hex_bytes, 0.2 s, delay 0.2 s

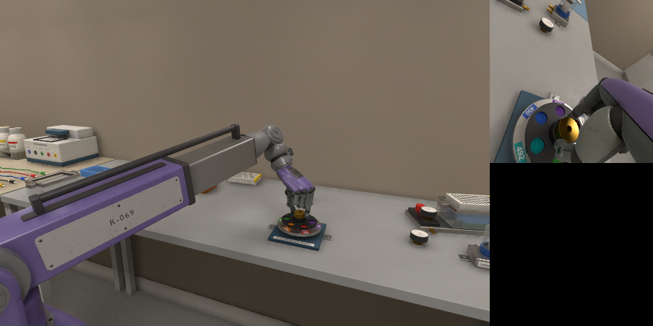R 160 363 786, -1 100 0, 73 1 -68, 12, tips 16 25 121, 15 71 123, 7 33 70, -8 28 65, -17 31 57. Base. Camera 431, 0 27 96, 100 0 0

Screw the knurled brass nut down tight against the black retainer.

8017FF8018047FA2DDC518008008008008177F480080D8387FC81A8538047FF840800800800
